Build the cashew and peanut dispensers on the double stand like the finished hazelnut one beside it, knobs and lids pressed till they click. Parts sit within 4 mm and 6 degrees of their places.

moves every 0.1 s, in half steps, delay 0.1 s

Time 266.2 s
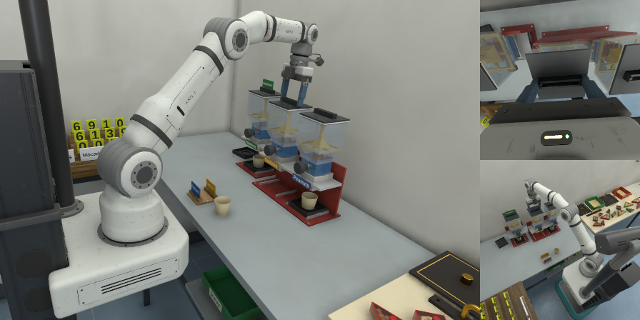C521 R553557543491599495553500415083e497505477

R500520500
R500510500
R500502500
R500500500
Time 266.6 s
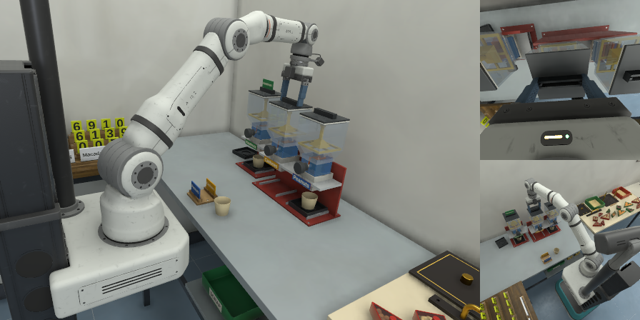C521 R553557543491599495553500415083e497505477

hold
R498500498
hold
R498500498498500502513
hold
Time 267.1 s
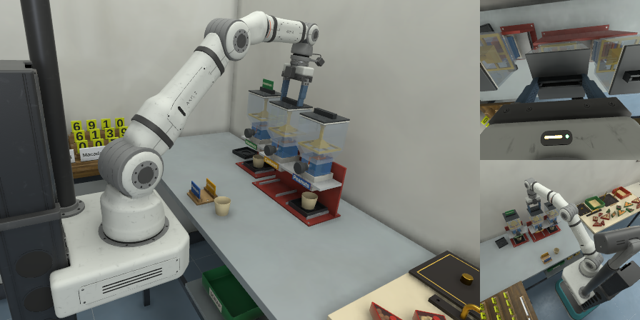C521 R553557543491599494553500415083e497505477

hold
hold
hold
hold
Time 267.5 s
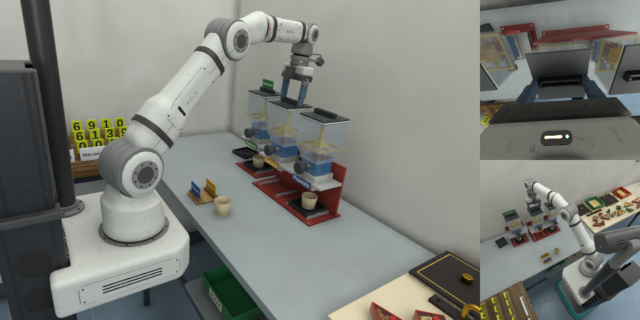C521 R553557543490599494553500415087e497505477

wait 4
R500502500
hold
hold
R500484500
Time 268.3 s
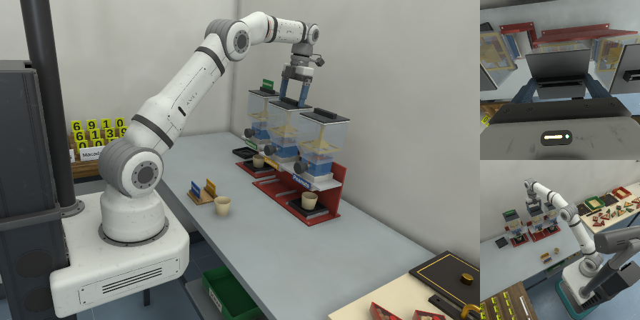C521 R553557543490599494553500415096e497505477

R498468498
R485460492
R465466488500500500460
R439488478500500500460
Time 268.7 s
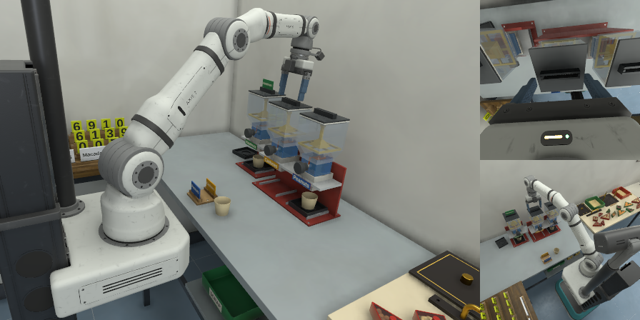C521 R551551542490599494553500415096e497504477

R415516468500498500460
R402538460500488500460
R400554460502472498460
R405568463502452498462
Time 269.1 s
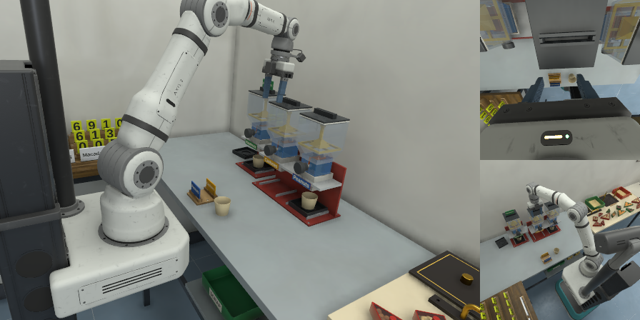C521 R532556535491599493558500419062e484491467

R409576465504434497500
R415584468504426497500
R420588471504426497500
R425594474504426499500
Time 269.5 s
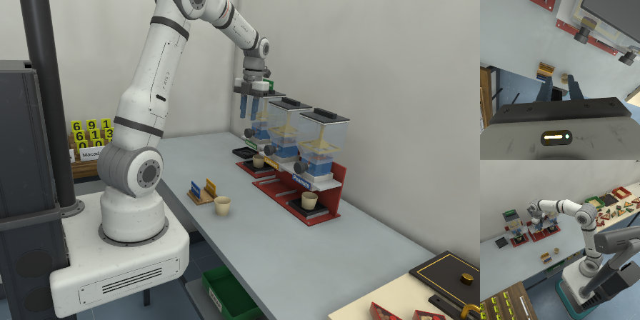C521 R513573527497600493590500456028e471483458

R429596475504424499500
R433600477506424501500
R437602478506426501500
R442604481504430501500
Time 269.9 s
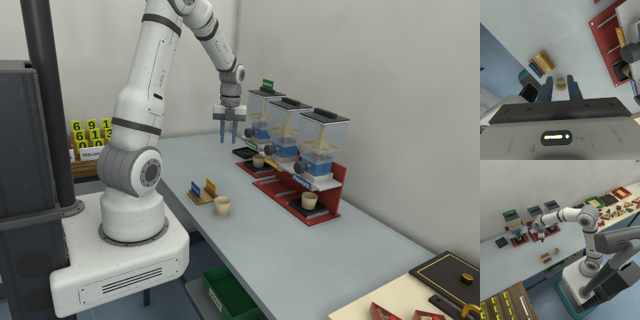C521 R498595522500600496599501511028e465481456

R447600485504434501500
R460588489504454501500
R474572490502474502500
R487550494
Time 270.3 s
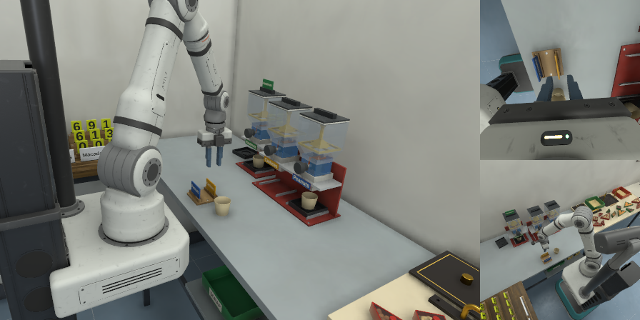C521 R488615519500600499586500550028e465484463

R496532499
R500514500500500500500
R500504500
hold
